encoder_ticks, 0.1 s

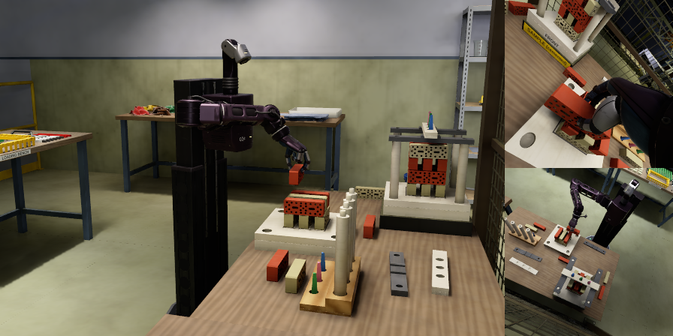R joints 116 71 -114 127 71 -58 47, 455 -216 220, 0 0 -100, 96 27 0, 24, tips 12 21 104, 20 58 105, 5 58 105, -9 35 47, -18 35 43. Torso joints 642. Base. Camera 1196 -1747 586, -50 84 -21, 86 51 0
3363,2855,751,3490,2851,1389,2582,24,12,21,104,20,58,105,5,58,105,-9,35,47,-18,35,43,642,0,0,2048

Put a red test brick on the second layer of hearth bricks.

3361,2909,758,3408,2918,1409,2427,10,15,46,95,19,44,101,4,46,100,-9,35,47,-18,35,43,642,0,0,2048
